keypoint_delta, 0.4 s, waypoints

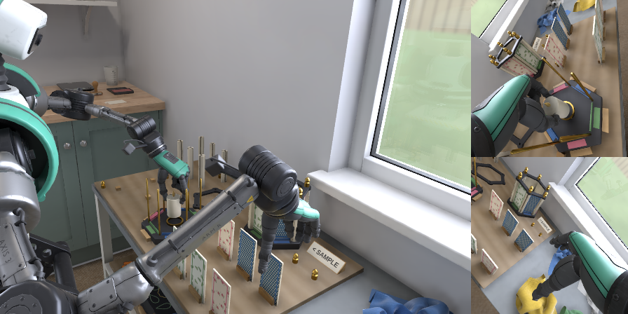R 96 400 550, -1 100 2, 56 -1 83, 96, tips 15 -12 123, 21 106 124, 4 106 125, -13 107 122, -28 104 102. L -154 525 943, 0 100 -1, -95 0 30, 21, tips 15 -22 124, 15 -70 125, 6 -45 63, -10 -43 56, -22 -41 51. Base. Camera 637, 2 38 92, 100 -4 0

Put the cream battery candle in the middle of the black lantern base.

R499501500501500499501499499t500500500i500500500m500500500r500500500l500500500 L502506500515500496485500504t501482496i502517495m500500500r500501500l501500500 B500500500
